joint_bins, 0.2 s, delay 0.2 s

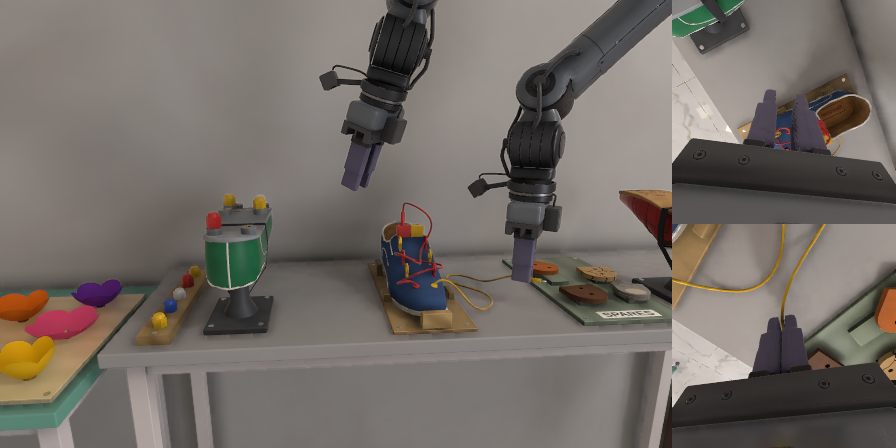R joints 57 26 -116 80 -43 -22 -93, 363 -167 52, 1 1 -100, 81 -58 0, 6. L joints 84 3 -131 97 -67 -22 62, 399 102 208, 23 27 -94, 80 -60 3, 20. Torso joints 653. Base. Camera -310 172 311, 97 -5 -24, -6 -100 -2

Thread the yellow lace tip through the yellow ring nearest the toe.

120 137 139 143 136 115 159 0 118 139 132 134 135 99 83 55 128 128 128 128
